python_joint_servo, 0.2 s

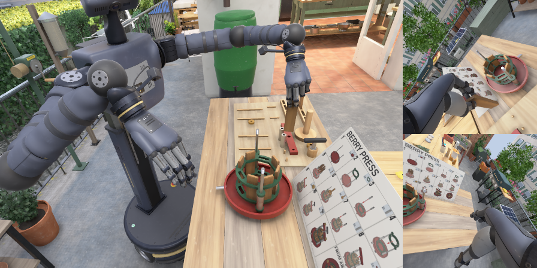R joints 74 57 -44 111 -115 98 -139, 537 -289 387, 0 0 -100, 100 0 0, 96, tips 15 -12 123, 21 106 124, 4 106 125, -13 107 122, -28 104 102. L joints 93 42 -82 72 106 -67 -44, 655 204 327, 16 6 -99, -36 93 0, 5, tips 15 -37 125, 25 -56 126, 6 -58 125, -10 -43 56, -22 -41 51. Torso joints 737. Base. Camera 842 -534 745, -51 62 -59, 81 58 -10
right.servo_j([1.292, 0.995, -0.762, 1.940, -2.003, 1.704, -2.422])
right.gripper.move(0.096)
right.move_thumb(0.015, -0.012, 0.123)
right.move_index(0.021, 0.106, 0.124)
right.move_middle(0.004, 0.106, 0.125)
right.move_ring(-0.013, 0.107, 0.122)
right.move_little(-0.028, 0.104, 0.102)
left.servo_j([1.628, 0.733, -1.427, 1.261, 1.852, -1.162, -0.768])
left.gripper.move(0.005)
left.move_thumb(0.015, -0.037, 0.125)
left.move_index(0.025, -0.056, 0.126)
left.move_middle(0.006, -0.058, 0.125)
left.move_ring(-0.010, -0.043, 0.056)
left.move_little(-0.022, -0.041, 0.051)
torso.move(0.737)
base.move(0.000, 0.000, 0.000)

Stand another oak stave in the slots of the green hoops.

right.servo_j([1.292, 0.996, -0.762, 1.941, -2.002, 1.703, -2.422])
left.servo_j([1.602, 0.642, -1.379, 1.206, 1.920, -1.246, -0.955])
left.gripper.move(0.000)
left.move_thumb(0.018, -0.054, 0.119)
left.move_index(0.022, -0.045, 0.122)
left.move_middle(0.005, -0.051, 0.122)
